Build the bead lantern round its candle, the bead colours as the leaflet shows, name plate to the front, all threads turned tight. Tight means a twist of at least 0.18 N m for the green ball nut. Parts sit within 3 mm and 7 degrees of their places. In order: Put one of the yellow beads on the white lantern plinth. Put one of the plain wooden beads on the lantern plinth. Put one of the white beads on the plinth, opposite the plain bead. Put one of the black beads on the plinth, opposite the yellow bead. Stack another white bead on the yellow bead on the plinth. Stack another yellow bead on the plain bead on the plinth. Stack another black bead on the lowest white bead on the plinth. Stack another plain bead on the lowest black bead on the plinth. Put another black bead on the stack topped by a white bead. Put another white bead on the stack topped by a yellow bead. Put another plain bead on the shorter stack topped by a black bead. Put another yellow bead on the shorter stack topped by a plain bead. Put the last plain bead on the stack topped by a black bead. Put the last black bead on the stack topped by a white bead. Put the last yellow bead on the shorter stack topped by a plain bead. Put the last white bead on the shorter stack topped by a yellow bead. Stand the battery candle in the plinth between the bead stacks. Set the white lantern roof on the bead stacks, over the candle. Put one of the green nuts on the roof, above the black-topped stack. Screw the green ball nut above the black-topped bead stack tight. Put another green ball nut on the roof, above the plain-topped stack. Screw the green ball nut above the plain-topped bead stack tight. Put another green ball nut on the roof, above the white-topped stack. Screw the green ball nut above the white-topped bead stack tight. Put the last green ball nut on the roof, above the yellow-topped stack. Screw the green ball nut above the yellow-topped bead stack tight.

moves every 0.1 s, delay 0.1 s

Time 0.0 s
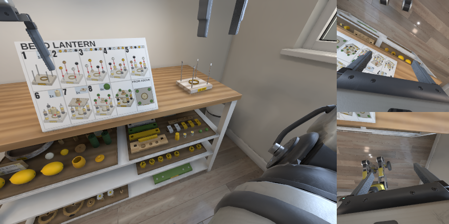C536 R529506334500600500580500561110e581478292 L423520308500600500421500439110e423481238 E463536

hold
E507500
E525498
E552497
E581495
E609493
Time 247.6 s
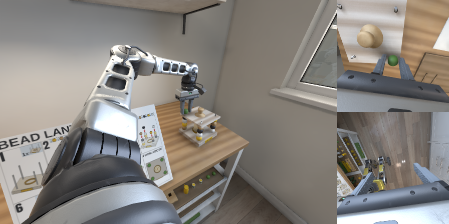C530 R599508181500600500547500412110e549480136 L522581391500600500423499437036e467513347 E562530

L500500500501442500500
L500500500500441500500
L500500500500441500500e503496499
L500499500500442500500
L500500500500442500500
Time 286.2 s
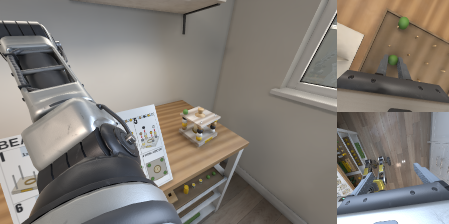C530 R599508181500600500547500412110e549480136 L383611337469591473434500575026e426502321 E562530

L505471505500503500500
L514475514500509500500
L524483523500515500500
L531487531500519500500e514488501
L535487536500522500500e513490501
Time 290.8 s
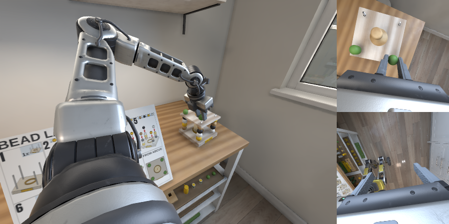C530 R599508181500600500547500412110e549480136 L538576369533591525559501419026e455500339 E562530

L501505501
L501505501
L501505500
L500505500
L500505500
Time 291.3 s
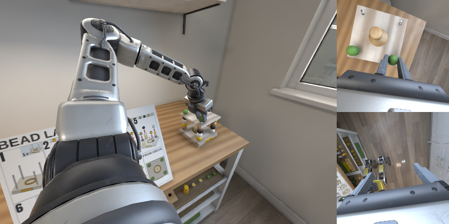C530 R599508181500600500547500412110e549480136 L539579370533591525559501420026e456500340 E562530

L499506500
L499506500
hold
hold
L499501500499505501500
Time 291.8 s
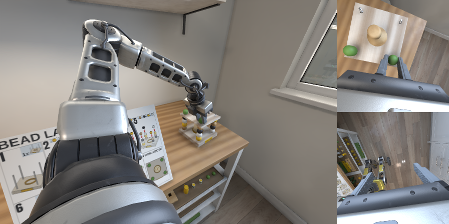C530 R599508181500600500547500412110e549480136 L539581369533591525559500419026e457501340 E562530

L499501500499511501500
L499501500500515500500
L499501500500518500500
L499501500500519500500
L499501500500519500500
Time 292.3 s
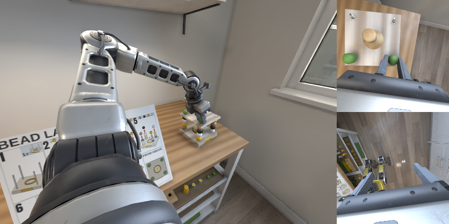C530 R599508181500600500547500412110e549480136 L539581369538591515537500407026e451509342 E562530

L499501500500518500500
L499501500500518501500
L499501500500515501500
L499501500500511500500
L499501500500506500500
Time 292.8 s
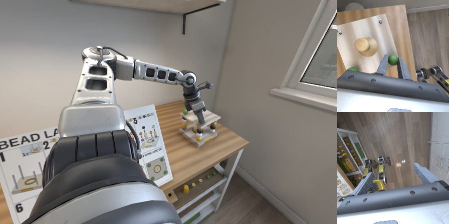C530 R599508181500600500547500412110e549480136 L539581369541591503507500400026e450516344 E562530

L499501500500502501514
hold
hold
hold
hold
L500500501500496503500
